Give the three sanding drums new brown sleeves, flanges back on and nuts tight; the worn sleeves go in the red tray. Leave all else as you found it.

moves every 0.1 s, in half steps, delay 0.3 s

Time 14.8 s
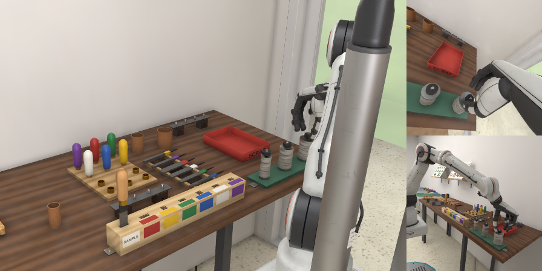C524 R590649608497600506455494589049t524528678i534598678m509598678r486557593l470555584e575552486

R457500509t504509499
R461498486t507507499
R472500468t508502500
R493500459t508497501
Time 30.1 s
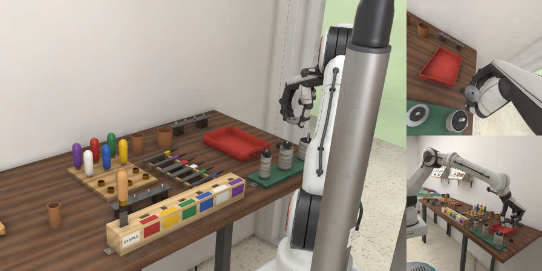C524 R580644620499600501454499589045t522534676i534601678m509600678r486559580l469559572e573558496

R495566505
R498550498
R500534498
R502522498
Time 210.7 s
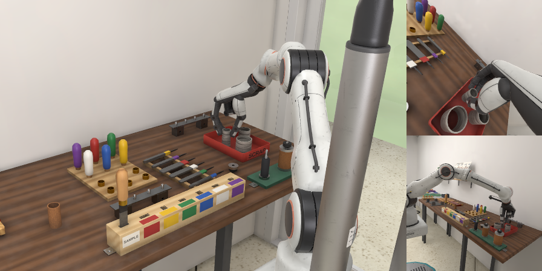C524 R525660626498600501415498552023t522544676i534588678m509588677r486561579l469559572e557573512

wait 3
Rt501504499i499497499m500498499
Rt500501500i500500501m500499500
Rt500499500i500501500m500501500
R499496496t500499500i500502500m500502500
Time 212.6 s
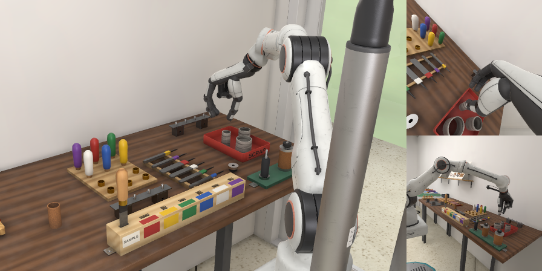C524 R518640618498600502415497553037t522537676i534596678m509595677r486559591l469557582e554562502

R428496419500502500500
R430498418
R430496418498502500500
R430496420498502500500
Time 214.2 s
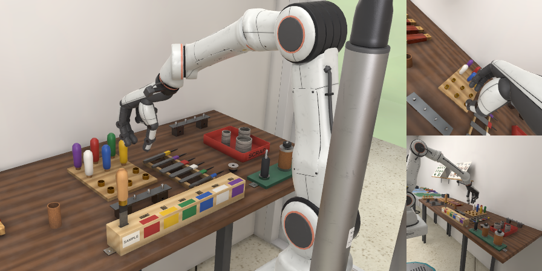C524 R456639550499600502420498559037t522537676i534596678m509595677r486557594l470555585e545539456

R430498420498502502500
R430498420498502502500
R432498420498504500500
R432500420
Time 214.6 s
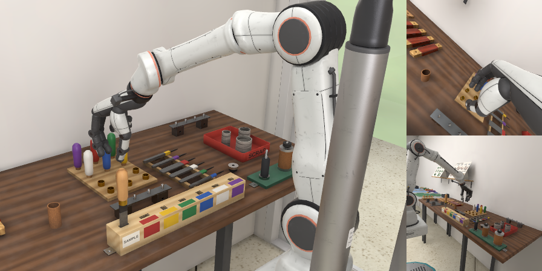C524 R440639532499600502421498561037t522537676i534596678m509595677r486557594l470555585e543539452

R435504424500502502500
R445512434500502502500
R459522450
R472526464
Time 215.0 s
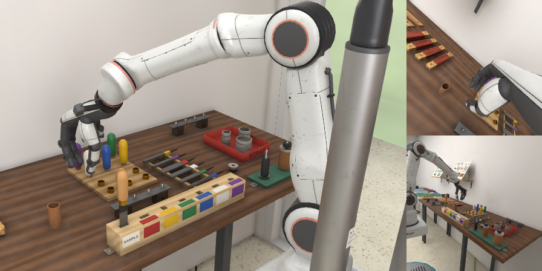C524 R424639515499600501422498563037t522537676i534596678m509595677r486557594l470555585e539539451

R487524480
R497516492
R502508500
hold
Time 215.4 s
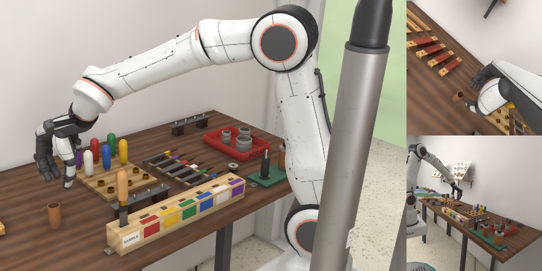C524 R414643504499600502423498564037t522537676i534596678m509595677r486557594l470555585e533541450

hold
hold
hold
hold
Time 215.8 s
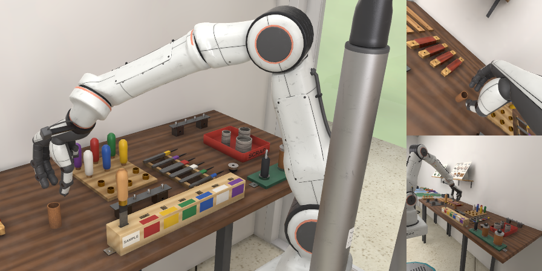C524 R413646503499600502423498564037t522537676i534596678m509595677r486557594l470555585e531541450

hold
R505498503
hold
R504498501
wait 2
R496506501
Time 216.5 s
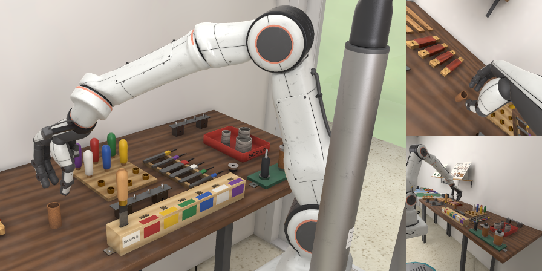C524 R413646503498600502423498564037t522537676i534596678m509595677r486557594l470555585e532541450

R490518502
R488540500
R490556500
R496560501
R500550500
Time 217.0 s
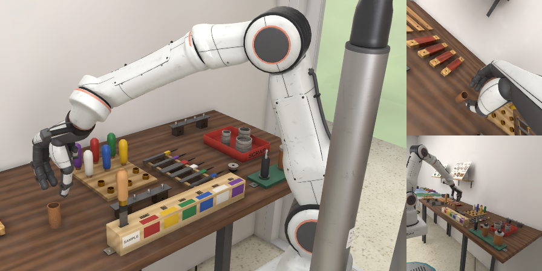C524 R412648503499600502423498564037t522537676i534596678m509595677r486557594l470555585e530542451

R502534500
R502520500
R504508499
hold
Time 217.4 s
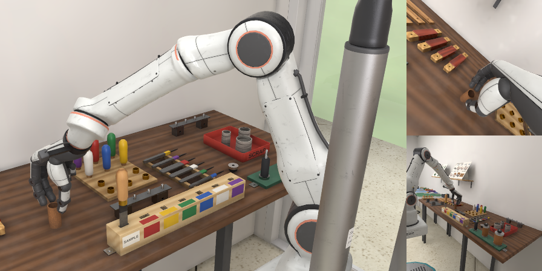C524 R410660504499600502423498564037t522537676i534596678m509595677r486557594l470555585e523545453

hold
hold
hold
Rt500504500i500494499m500496500
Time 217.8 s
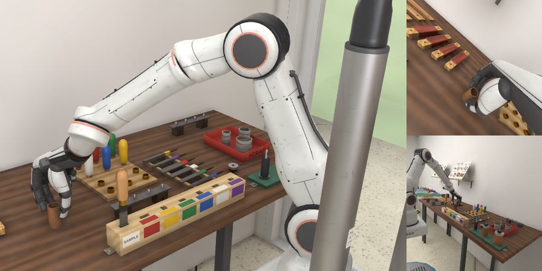C524 R410663503498600502423498564037t522537676i534596678m509595677r486557594l470555585e522545454

hold
Rt500504500i499495500m500496500
Rt500504500i499496500m500496500
Ri500496500m500496500
Rt499500500i501500500m500496500
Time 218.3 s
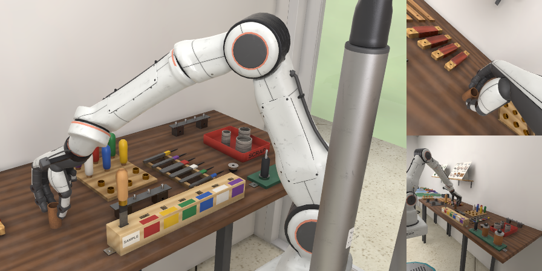C524 R410663503498600502423498564029t522541676i534591678m509592677r486557594l470555585e522545454

Rt500499500i500501500m500496500
Rt500503500i499499500m500500499
Rt501508498i499496499m500499499r500500498l500500498
Rr500500496l501500496
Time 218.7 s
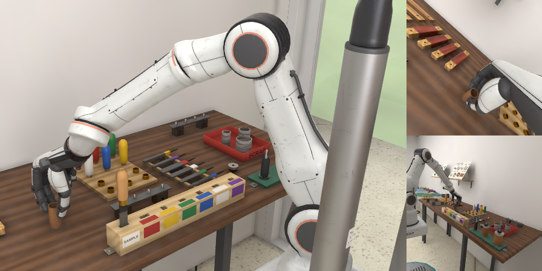C524 R410663503498600502423498564026t521541677i534589678m509588678r486557594l470555585e522545454

R502492500t500505499r500500496
R502480500r500500496l501501496
R502462502t500506499m500497499r500500496l501501496
R502444502r500500496
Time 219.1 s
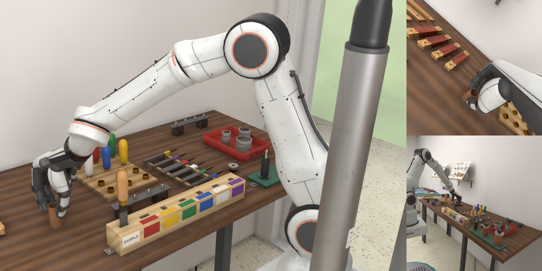C524 R411663503498600502423498564024t522544676i534589678m509588678r486557591l470555582e522545454

R506426501i500496499r500501496l500501497
R511410504r499501496l500501497
R524402510t501507498i499496499m500497499r499501496l500501497
R539404518t501508498i499496499m500496499r499501497
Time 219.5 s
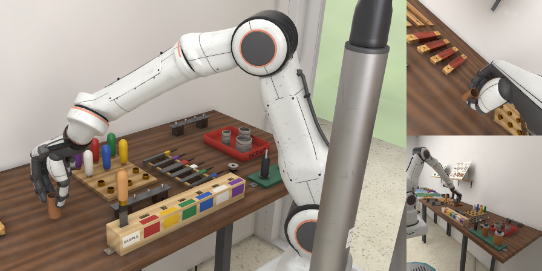C524 R411654504498600502423497564023t521543677i534588678m509588677r486557586l470556577e525544452

R559422529t501509498i499495499r500502498l500501498
R579450538t501509498r500502498
R594476543m499496498l500501499
R599490547r499502498
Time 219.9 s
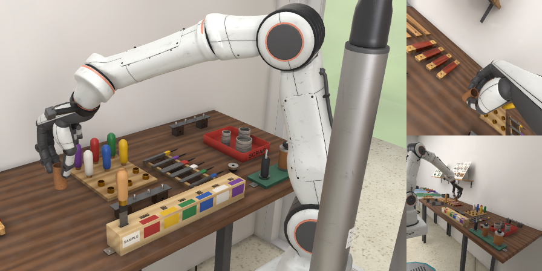C524 R417634506498600502423497564023t522544676i534588678m509588678r486558581l470558574e536540449

R601496548
R601498548
R601500546
R603500548500502498500
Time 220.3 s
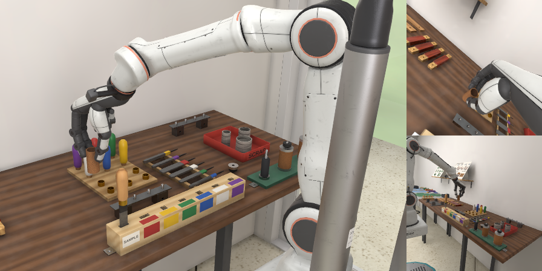C524 R437629516498600502423497564022t522544676i534588678m508587677r486561580l469559572e549537445

R601500548
R601500548
R601500548
R601500548
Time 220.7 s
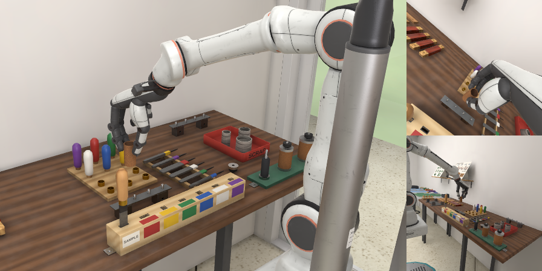C524 R458629526497600501423497564022t522544676i534588678m508587677r485561579l469559572e559537439

R601500548
R601500548
R599500549
R601500548
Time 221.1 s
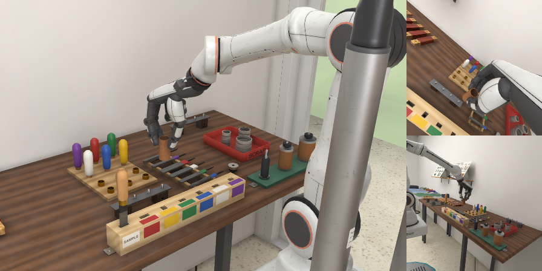C524 R480629535497600501423497564022t522544676i534588678m508587677r485561579l469559572e562537434

R601500548
R599502547
R601502548
R601502548
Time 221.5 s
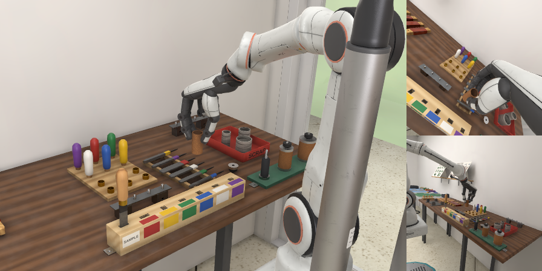C524 R502629546497600501423497564022t522544676i534588678m508587677r485561579l469559572e560537432

R601502548
R601502548
R597502545
R590504542501500496500
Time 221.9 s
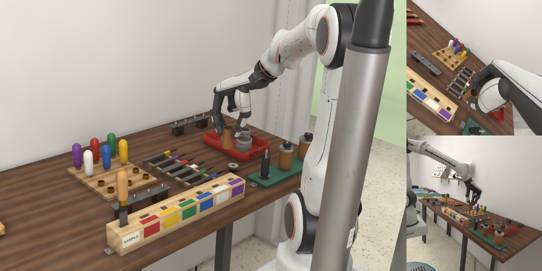C524 R523629556497600501423497564022t522544676i534588678m508587677r485561579l469559572e558537438

R579508536
R561514528
R541518518
R520518509
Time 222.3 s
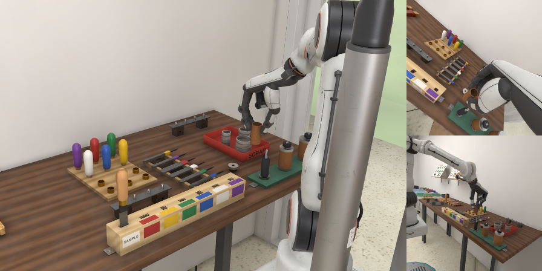C524 R544629565497600502423497564022t522544676i534588678m508587677r485561579l469559572e559537448

R507514503
hold
R500500498
hold
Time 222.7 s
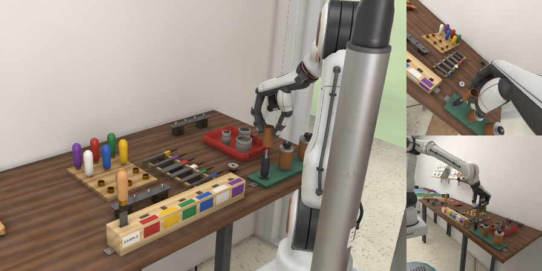C524 R552633569498600501423498564022t522544676i534588678m508587677r485561579l469559572e561538455

hold
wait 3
R497500496
hold
hold
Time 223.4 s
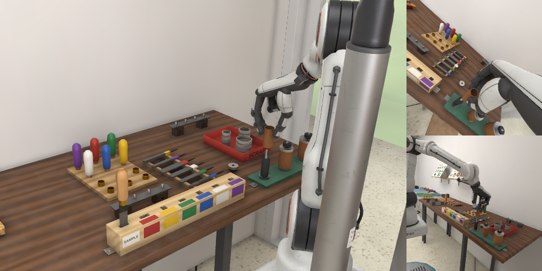C524 R552634569498600502423498564022t522544676i534588678m508587677r485561579l469559572e561538455

hold
R500508498
R500518498
R500530498
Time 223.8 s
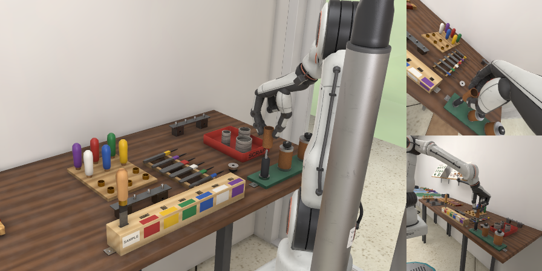C524 R551634569498600502423498564022t522544676i534588678m508587677r485561579l469559572e561538455

R502538498
R502538498
R500530498
R500526500
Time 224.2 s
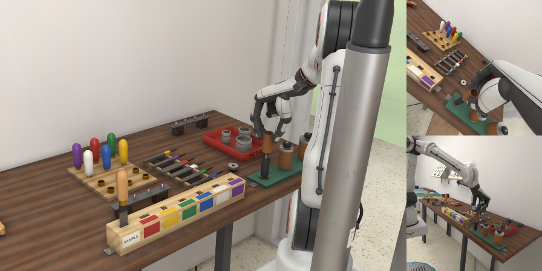C524 R551639568498600501423498564022t522544676i534588678m508587677r485561579l469559572e561538456

R500530498
R500542498i499494498m501497499
R500546498
R500542498
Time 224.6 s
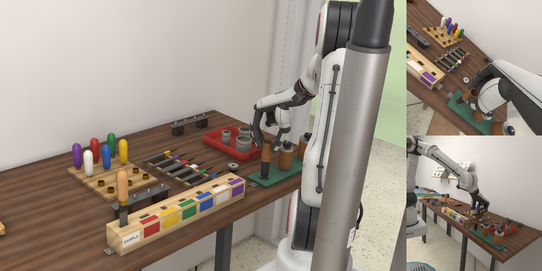C524 R552646568498600501423498564022t522544676i534588678m508587677r485561579l469559572e561539459

R500532498
R500524498
R500516498
hold
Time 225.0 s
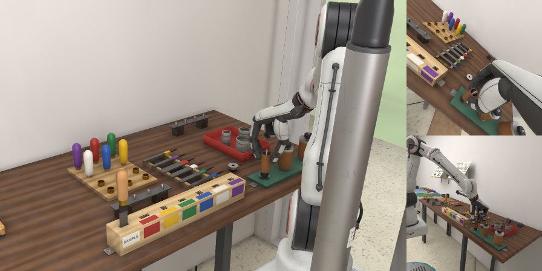C524 R551655568498600501423498564022t521544676i534587678m509588677r485561579l469559572e562540463

hold
hold
hold
hold
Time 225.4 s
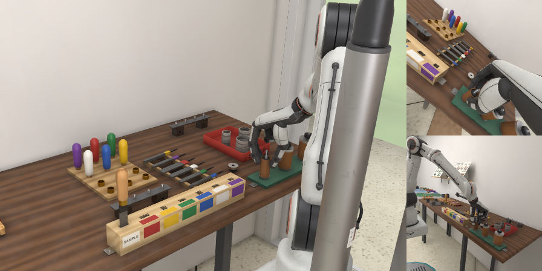C524 R551658568498600502423498564022t521544676i534587678m509588677r485561579l469559572e563541465

Rt501505499i499497499m500498499
Rt500501500i500499500m500499500
Rt500499500i500501500m500501500
R500496498t500498500i500502500m500502500
R500488498t500498500i500502500m500502500
R500478498t500498500i500503500m500503500
R500460500t500495500i500506500m500506500r500498505l501498503
R498446500i500506500l501496505
R493444505r501496506l501498507
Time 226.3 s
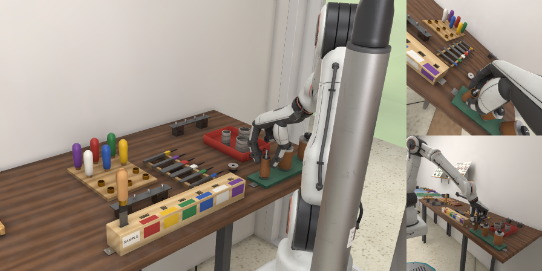C524 R551657568498600502423498564028t521541677i534590678m510590678r485561579l469559572e563540464

R482454511r500498507l501499505
R458466529500500502500m499501500r500499506
R436480543r500501505l500500502
R427502548500500502500r500500503l500500502
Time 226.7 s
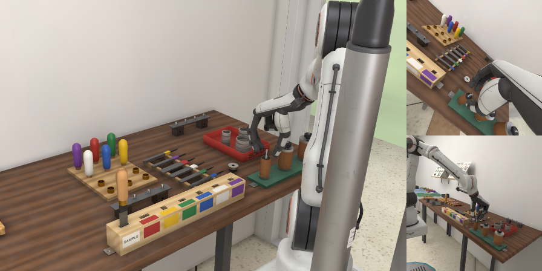C524 R551648569498600502423498564038t521537677i534596678m510596678r486558585l469556578e562539460

R431522548503500504500r500500503l501500503
R445546537
R463562524l501500502
R480564511
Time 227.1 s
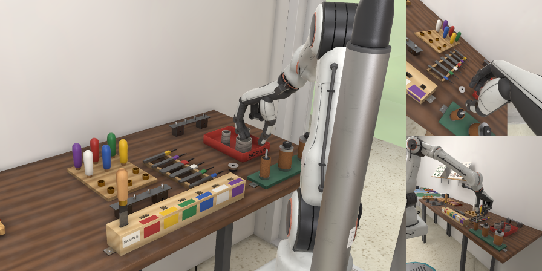C524 R539643577498600501423497564039t521536677i534597678m509597678r486557592l469556582e560540465

R490554504
R498538500504502501500
R502522498
R502508498
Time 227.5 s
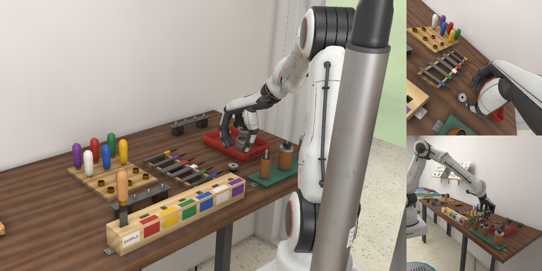C524 R530655584497600502423496564039t521536677i534597678m509597678r486557594l470556584e558544475

hold
hold
hold
R500500498
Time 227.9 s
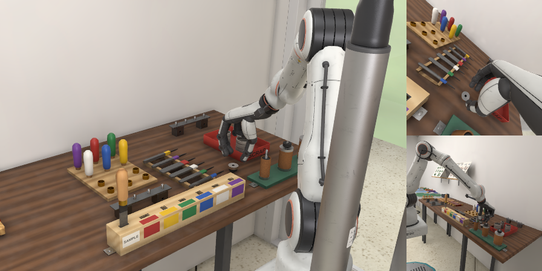C524 R530661584496600503423495564039t521536677i534597678m509597678r486557594l470556584e558545477

hold
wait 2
R499504496
R497512494
R494522491
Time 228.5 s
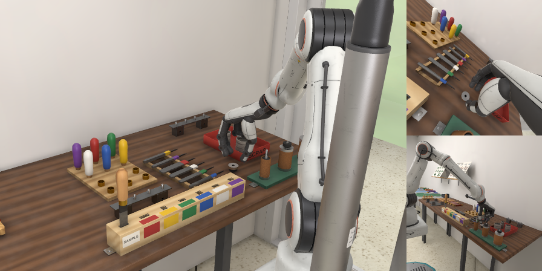C524 R529661584496600503423495564039t521536677i534597678m509597678r486557594l470556584e558545477

R494528489
R496530490
R499524496
R502516500
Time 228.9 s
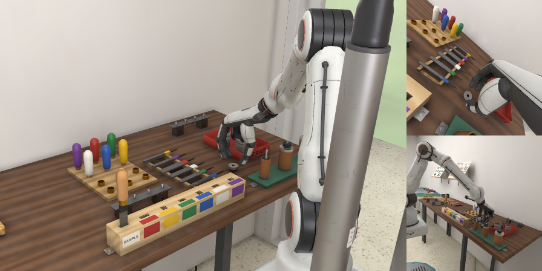C524 R529665583496600503423495564039t521536677i534597678m509597678r486557594l470556584e558545478

R502510498
R500504498
hold
hold
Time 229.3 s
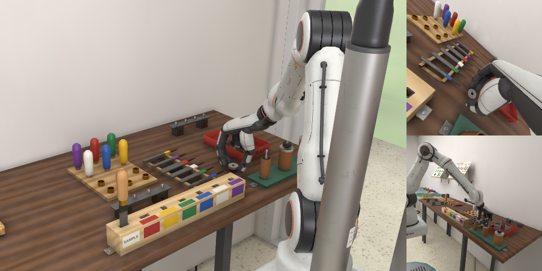C524 R529670582496600503423495564039t521536677i534597678m509597678r486557594l470556584e558546480

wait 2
Rt500505500i500495500m500495500
hold
Rt500505500i500495500m500495500
Rt500504500i500495500m500495500
Rt500504500i500495500m500495500
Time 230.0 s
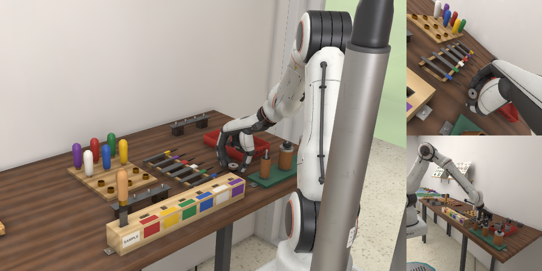C524 R528670582496600503423495564037t521537677i534595678m509596678r486557594l470556584e558546480

Rt500499500i499500500m500495500
Rt500502500i499498500m500499500
Rt501509498i499495499m500498499r500500498l500500499
Rt502517496i499492498m500496498r500500496l500500496
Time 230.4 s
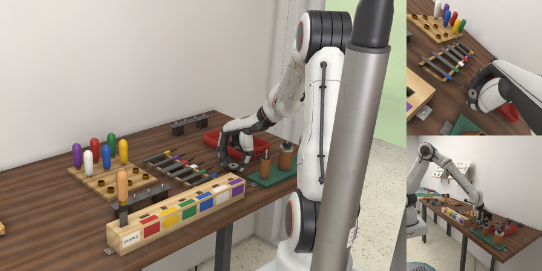C524 R528670582496600503423495564026t521542677i534589678m509589678r486557594l470556584e558546480

Rt501515496r500500496l501500496
R500494498t501515496i499491497m500493497r500500496l501501496
R500484498r500500496l501501496
R500466498t502515496r500500496
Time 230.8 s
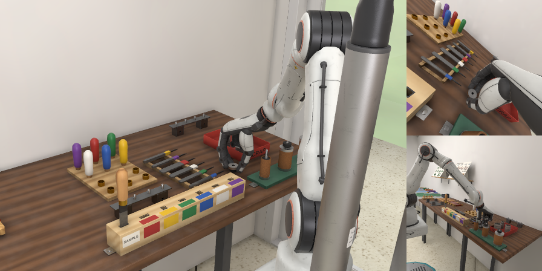C524 R528670582496600503423495564023t521544677i534589679m509588678r486557592l470556583e558546480

R502450498r500501496l500501497
R508432497t502516496i498491498r500501496l500501497
R515416491r500501496l500501497
R529412481t503518495i498490497m500493497r499501497l500501497
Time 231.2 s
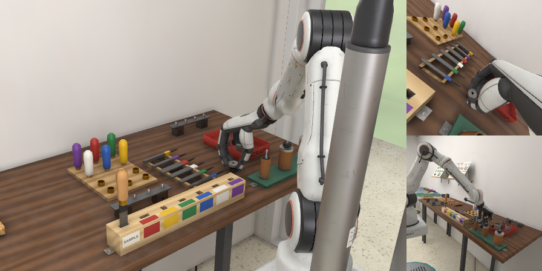C524 R528667582496600503423495564023t521544677i534588678m509587677r486557587l470557578e558545478

R550422470t503519494i498489496m500492497r499501498
R563444461r499502498l500501498
R572470458l500501499
R567492461r500502499
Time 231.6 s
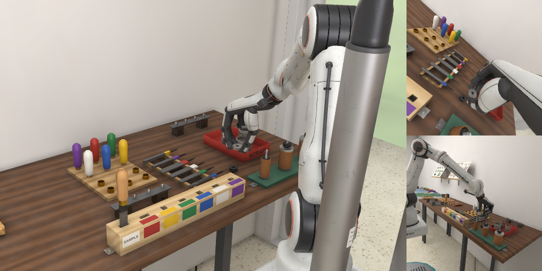C524 R532650580496600504423494564022t521544677i534589679m509587677r486558582l469558574e559541469

R557504466
R539512477
R522514486
R509512494
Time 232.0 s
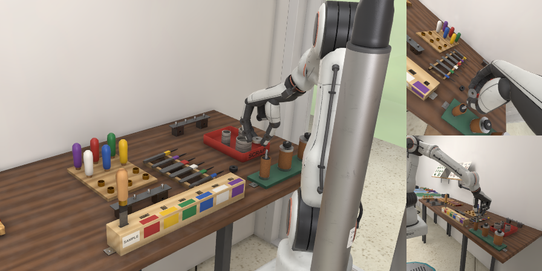C524 R546642572496600505424494564022t521544676i534589678m509587677r486560580l469560572e561539459

hold
hold
R500498498
hold
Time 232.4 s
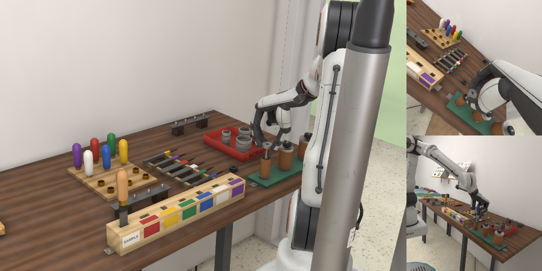C524 R552645569496600504424494564022t521544676i534589678m509587677r486560580l469560572e562539458

hold
R502504500
R502508500
R502510500
R500510498
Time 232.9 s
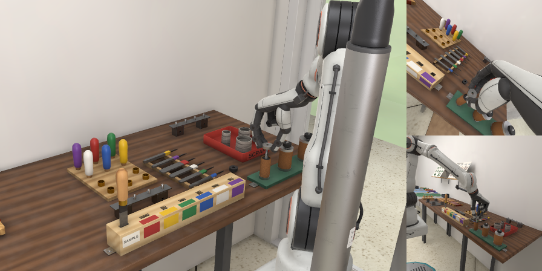C524 R552645568496600503423495564022t521544676i534589678m509587677r486560580l469560572e562539458

R500510498
R498508498
hold
hold
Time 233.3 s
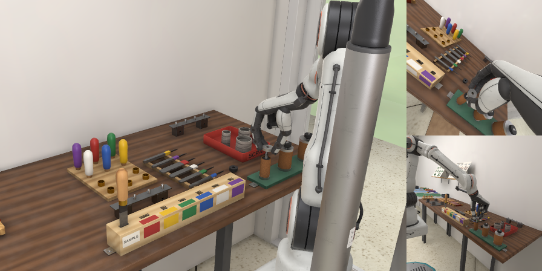C524 R552647569496600503423495564022t521544676i534589678m509587677r486560580l469560572e562539459

hold
hold
hold
R500504500
R500512500
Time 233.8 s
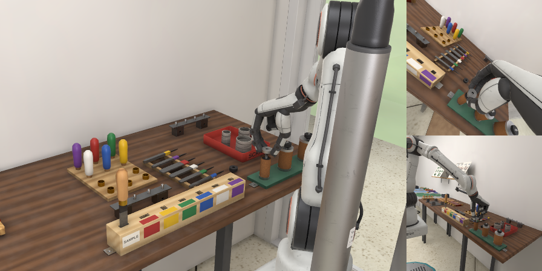C524 R552648569496600503423495564022t521544676i534589678m509587677r486560580l469560572e562539460

R502520498
R502522498
R500518498
R500512498
hold
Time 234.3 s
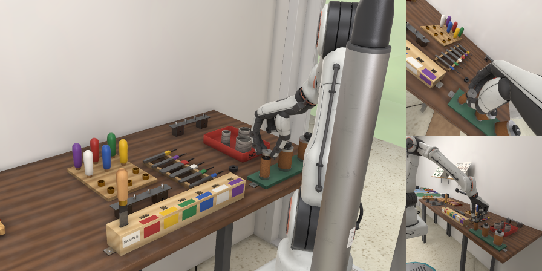C524 R552651569496600503423495564022t521544676i534589678m509587677r486560580l469560572e562540461

hold
hold
hold
hold
